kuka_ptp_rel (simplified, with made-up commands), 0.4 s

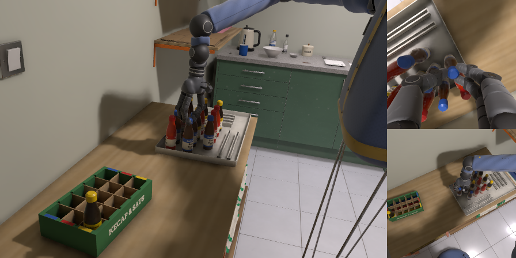R joints 93 57 -115 111 -64 -6 81, 675 -357 157, 4 7 -100, 48 87 8, 13, tips 0 -18 175, 15 19 177, -15 17 177. Torso joints 921. Base. Camera 288 879 663, 26 -88 -39, -95 -31 7

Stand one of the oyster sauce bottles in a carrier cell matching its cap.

PTP_REL {A1 4.06, A2 -1.44, A3 0.65, A4 2.00, A5 -3.26, A6 2.65, A7 2.86}
GRIP(0.0)
SET_middle({middle_x 0.0, middle_y -1.3, middle_z -0.3})
SET_torso({t1 -3.1})
